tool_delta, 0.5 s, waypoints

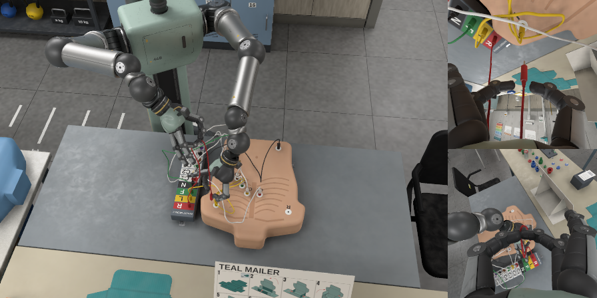R -90 1076 821, 68 67 -31, -47 8 -88, 0, tips 0 -10 129, 23 77 145, 0 4 132, -23 78 145. L -74 1361 805, -42 84 -34, 63 0 -78, 22, tips 0 20 129, 23 -103 129, 0 -19 130, -23 -100 131. Base. Camera 1571, -2 81 59, 100 2 0

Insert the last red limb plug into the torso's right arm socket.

R500500500500500500501t500512491i500500500m500479484r500500500 L500500500500500500485t500493500i500500499m500509500r500497498 B500500500
